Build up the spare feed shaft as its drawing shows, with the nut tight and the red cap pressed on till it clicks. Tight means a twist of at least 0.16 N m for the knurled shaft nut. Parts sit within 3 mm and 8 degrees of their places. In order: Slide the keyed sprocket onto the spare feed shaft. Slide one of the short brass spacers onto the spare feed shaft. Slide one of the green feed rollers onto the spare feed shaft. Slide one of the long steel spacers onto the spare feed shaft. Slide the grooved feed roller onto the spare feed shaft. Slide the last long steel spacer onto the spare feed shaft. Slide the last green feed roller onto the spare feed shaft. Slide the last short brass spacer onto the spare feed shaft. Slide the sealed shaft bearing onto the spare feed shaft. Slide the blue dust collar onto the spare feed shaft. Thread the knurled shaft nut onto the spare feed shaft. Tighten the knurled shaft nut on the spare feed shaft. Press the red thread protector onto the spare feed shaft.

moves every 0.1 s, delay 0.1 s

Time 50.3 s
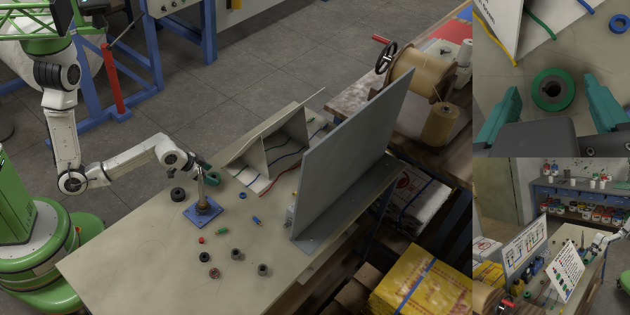C546 R478798524564574522533500406076e359765493

R506506502500500500460
R503503500500500500460
hold
hold
R499499500500500500460
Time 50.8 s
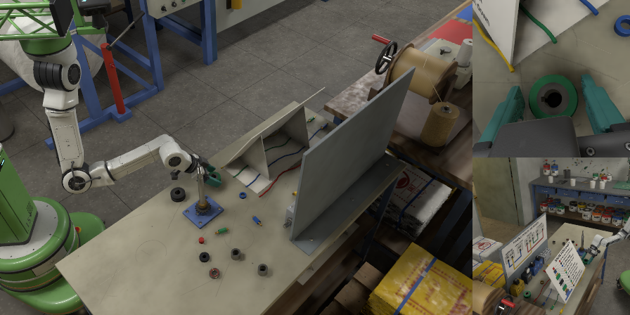C546 R480799525564574522533500406061e360766495

R499499500500500500460
R500499500500500500490
R500499500500500500490
R500500500500500499490
hold
hold
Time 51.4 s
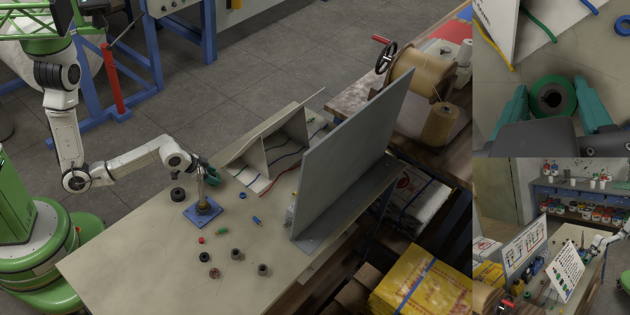C546 R480799525564573522533500406054e360766495

R500487500
R500472500500499500500
R500457501500497500500e510498496
R499448500500495500500e515497493
R498444498500492500500e519492483
